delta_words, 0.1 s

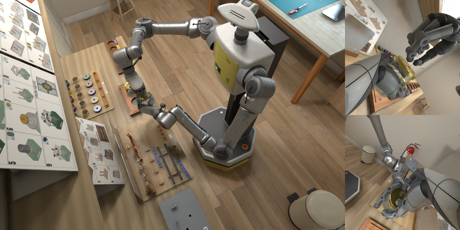R -247 971 730, 2 100 1, 47 0 -88, 17, tips 16 28 122, 17 74 123, 7 47 80, -11 44 71. L -254 1031 772, -15 9 98, 99 0 15, 21, tips 14 -22 134, 25 -65 130, 3 -52 129, -12 -58 127. Base. Camera 2061, -7 85 52, 100 8 0

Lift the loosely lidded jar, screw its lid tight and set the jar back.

R down 5 ccw 2 open 1t499500500i500500500m500500501r500500500 L right 0 tipaway 0 close 15t504472495i499509498m502508495r501507498 B500500500
